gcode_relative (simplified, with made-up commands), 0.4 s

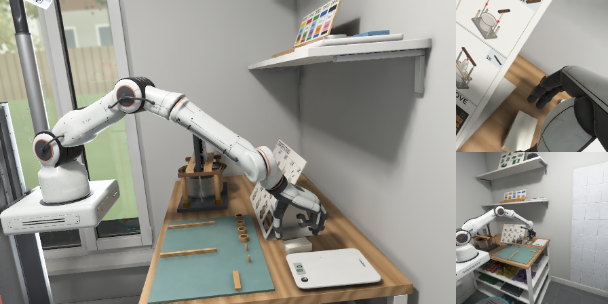R 813 -154 65, -4 17 -99, 98 20 0, 94, tips 21 9 177, 34 124 178, 9 124 178, -14 57 94, -30 56 84. Base. Camera 589 -1141 554, 3 98 -21, 100 -5 -8

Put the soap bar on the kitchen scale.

G91 G1 X-0.6 Y-0.2 Z-32.1 A0.0 B0.0 C0.0 S89.9
M100 (thumb) -0.1 1.6 0.1
M100 (index) 0.0 -1.3 0.0
M100 (middle) 0.0 -2.6 0.0
M100 (ring) 0.0 0.0 0.4
